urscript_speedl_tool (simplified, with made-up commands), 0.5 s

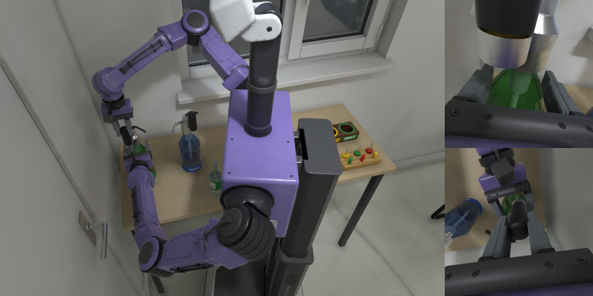R -362 753 819, 0 100 0, -98 0 -21, 29. L -358 891 873, -29 14 95, 96 0 29, 72. Base. Camera 1075, -1 72 70, 100 2 0

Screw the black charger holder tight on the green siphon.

right: speedl(in_tool([0.000, 0.000, 0.000, 0.01, 0.00, 0.00]), a=5)
right: rq_move(147)
left: speedl(in_tool([0.000, 0.000, 0.000, 0.00, 0.00, 0.00]), a=5)
left: rq_move(80)
set_base([0.000, 0.000, 0.000])
